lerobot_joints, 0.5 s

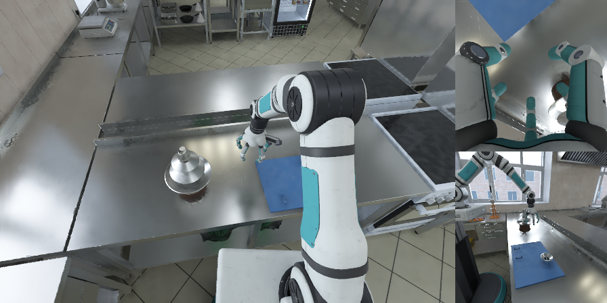R joints -9 38 99 4 40 -97, 621 98 1055, 5 5 -100, -22 98 4, 97, tips 0 -60 147, 51 -17 147, 33 45 147, -32 44 147, -52 -17 147. Torso joints 854. Base. Camera 19 190 1794, 63 2 -78, 3 -100 0
{"j1.pos": -8.7, "j2.pos": 38.0, "j3.pos": 98.8, "j4.pos": 3.8, "j5.pos": 40.0, "j6.pos": -96.6, "grip.pos": 61, "thumb_x.pos": 0.0, "thumb_y.pos": -60.0, "thumb_z.pos": 146.7, "index_x.pos": 51.3, "index_y.pos": -16.7, "index_z.pos": 146.6, "middle_x.pos": 32.6, "middle_y.pos": 44.6, "middle_z.pos": 146.9, "ring_x.pos": -32.1, "ring_y.pos": 43.5, "ring_z.pos": 146.7, "little_x.pos": -51.8, "little_y.pos": -16.8, "little_z.pos": 146.8, "t1.pos": 853.6, "forward.pos": 0.0, "left.pos": 0.0, "turn_left.pos": 0.0}

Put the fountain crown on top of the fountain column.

{"j1.pos": 3.0, "j2.pos": 44.9, "j3.pos": 92.9, "j4.pos": 2.7, "j5.pos": 40.1, "j6.pos": -107.5, "grip.pos": 60, "thumb_x.pos": 0.0, "thumb_y.pos": -55.5, "thumb_z.pos": 146.7, "index_x.pos": 52.9, "index_y.pos": -17.0, "index_z.pos": 146.6, "middle_x.pos": 32.9, "middle_y.pos": 44.7, "middle_z.pos": 145.9, "ring_x.pos": -32.5, "ring_y.pos": 44.9, "ring_z.pos": 146.7, "little_x.pos": -53.2, "little_y.pos": -17.0, "little_z.pos": 146.8, "t1.pos": 853.5, "forward.pos": -0.2, "left.pos": -0.2, "turn_left.pos": 0.0}
